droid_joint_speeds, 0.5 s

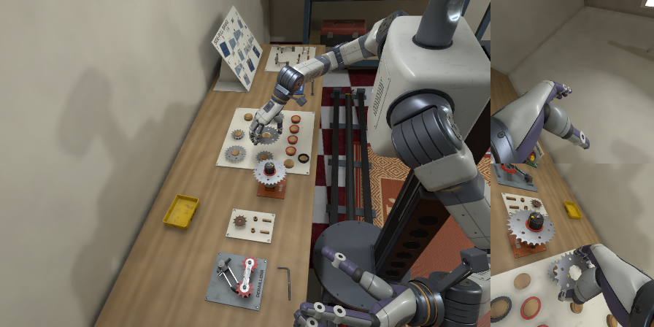R joints 32 46 -50 125 42 -70 25, 443 -113 110, -5 1 -100, 79 61 -3, 91, tips 15 5 125, 22 111 122, 4 111 122, -13 110 120, -28 104 102. L joints -44 13 81 135 114 -22 29, 257 538 448, 95 -30 14, -24 -91 -35, 96, tips 15 12 123, 21 -106 124, 4 -106 125, -13 -107 122, -28 -104 102. Torso joints 778. Base. Camera 287 715 890, 21 -64 -74, -97 -21 -9

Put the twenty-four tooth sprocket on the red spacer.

[0.14, -0.20, -0.06, 0.05, 0.03, -0.19, 0.02, 0.21, 0.000, 0.000, 0.000, 0.000, 0.000, 0.000, 0.000, 0.000, 0.000, 0.000, 0.000, 0.000, 0.000, 0.000, 0.000, 0.00, 0.00, 0.00, 0.00, 0.00, 0.00, 0.00, 0.00, 0.000, 0.000, 0.000, 0.000, 0.000, 0.000, 0.000, 0.000, 0.000, 0.000, 0.000, 0.000, 0.000, 0.000, 0.000, 0.000, 0.000, 0.000, 0.000]
